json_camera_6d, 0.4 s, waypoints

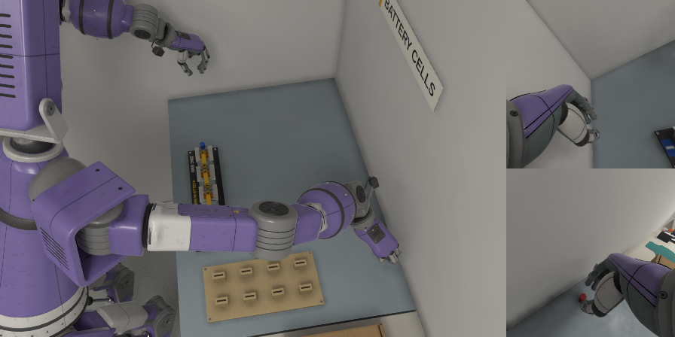R 343 211 1228, 23 44 87, 59 65 -48, 28, tips 15 25 124, 24 68 125, 6 68 125, -10 40 66. L -169 -289 1362, 4 58 81, -90 37 -22, 18, tips 15 -30 124, 23 -63 125, 6 -63 126, -10 -40 66. Base. Camera 1179, -4 -58 -82
{"right": {"position": [0.343, 0.211, 1.228], "rotation": [0.772, -0.626, 0.110, 0.593, 0.645, -0.482], "gripper": 0.028, "thumb": [0.015, 0.025, 0.124], "index": [0.024, 0.068, 0.125], "middle": [0.006, 0.068, 0.125], "ring": [-0.010, 0.040, 0.066]}, "left": {"position": [-0.169, -0.289, 1.362], "rotation": [0.431, 0.726, -0.536, -0.902, 0.371, -0.222], "gripper": 0.018, "thumb": [0.015, -0.030, 0.124], "index": [0.023, -0.063, 0.125], "middle": [0.006, -0.063, 0.126], "ring": [-0.010, -0.040, 0.066]}, "base": [0.000, 0.000, 0.000]}

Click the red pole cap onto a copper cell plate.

{"right": {"position": [0.349, 0.222, 1.251], "rotation": [0.776, -0.621, 0.107, 0.586, 0.649, -0.484], "gripper": 0.028, "thumb": [0.015, 0.025, 0.124], "index": [0.024, 0.069, 0.125], "middle": [0.006, 0.068, 0.125], "ring": [-0.010, 0.040, 0.065]}, "left": {"position": [-0.169, -0.288, 1.362], "rotation": [0.431, 0.726, -0.536, -0.902, 0.371, -0.222], "gripper": 0.018, "thumb": [0.015, -0.030, 0.124], "index": [0.023, -0.063, 0.125], "middle": [0.006, -0.063, 0.126], "ring": [-0.010, -0.040, 0.066]}, "base": [0.000, 0.000, 0.000]}
